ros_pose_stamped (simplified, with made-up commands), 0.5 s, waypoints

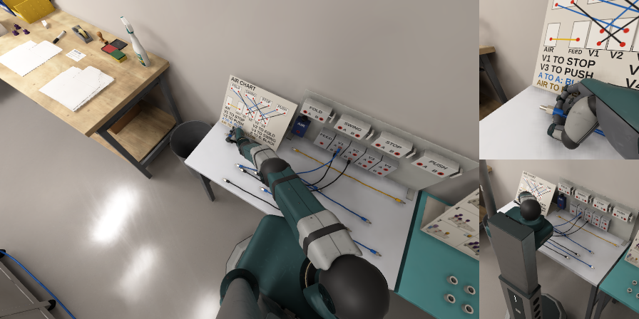R 518 578 847, -8 67 -74, 99 12 0, 2, tips 18 34 106, 23 57 107, 6 44 70. Base. Camera -7 204 1846, 38 22 -90, 50 -86 0
pose: {position: {x: 0.5178, y: 0.5778, z: 0.8469}, orientation: {x: -0.617, y: -0.700, z: -0.238, w: 0.269}}
gripper: {position: 0.0022}
thumb: {thumb_x: 0.0182, thumb_y: 0.0335, thumb_z: 0.1059}
index: {index_x: 0.0235, index_y: 0.0571, index_z: 0.1072}
middle: {middle_x: 0.0065, middle_y: 0.0444, middle_z: 0.0698}
base: {forward: 0.0000, left: 0.0000, turn_left: 0.000}

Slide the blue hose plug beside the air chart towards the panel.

pose: {position: {x: 0.5156, y: 0.5343, z: 0.8544}, orientation: {x: -0.618, y: -0.699, z: -0.239, w: 0.268}}
gripper: {position: 0.0000}
thumb: {thumb_x: 0.0178, thumb_y: 0.0411, thumb_z: 0.1029}
index: {index_x: 0.0194, index_y: 0.0502, index_z: 0.1042}
middle: {middle_x: 0.0065, middle_y: 0.0444, middle_z: 0.0648}
